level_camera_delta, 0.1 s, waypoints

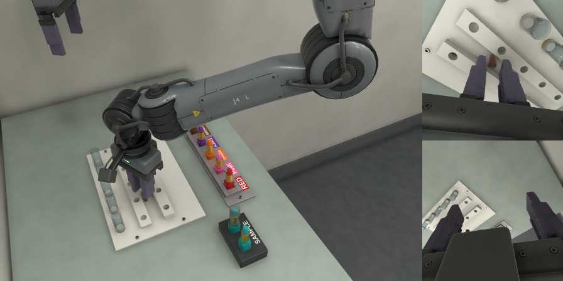R -340 404 781, 0 100 0, 11 0 99, 94. L -157 618 509, -1 100 0, -82 -1 57, 22. Base. Camera 668, -1 69 73, 100 1 0

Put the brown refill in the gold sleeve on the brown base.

R500500500 L500510500499499500488 B500500500
